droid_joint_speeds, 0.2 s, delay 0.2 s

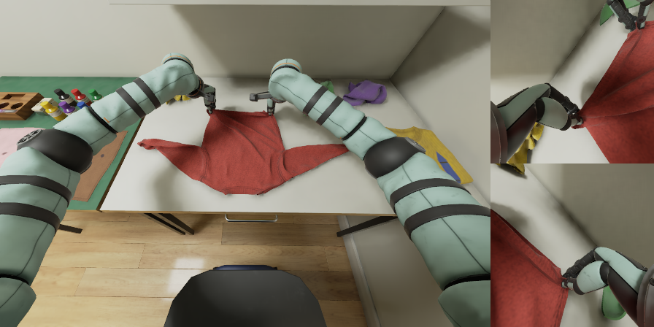R joints 81 32 -48 72 64 -93 81, 706 -91 816, 0 0 -100, 100 -7 0, 0, tips 13 32 105, 18 41 105, 3 38 105. L joints 83 43 -54 74 77 -75 53, 707 124 824, 0 0 -100, -96 28 0, 0, tips 13 -32 105, 18 -43 106, 3 -39 105. Torso joints 133. Base. Head 0 41. Camera 221 0 1223, 53 0 -85, 0 -100 0

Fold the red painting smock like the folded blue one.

[-0.09, 0.14, 0.03, 0.13, 0.04, 0.09, -0.18, 1.00, 0.000, 0.000, 0.000, 0.000, 0.000, 0.000, 0.000, 0.000, 0.000, 0.01, -0.06, -0.06, 0.03, -0.16, -0.17, 0.53, 1.00, 0.000, 0.000, 0.000, 0.000, 0.000, 0.000, 0.000, 0.000, 0.000, 0.000, 0.000, 0.000, 0.00, 0.00, 0.00]
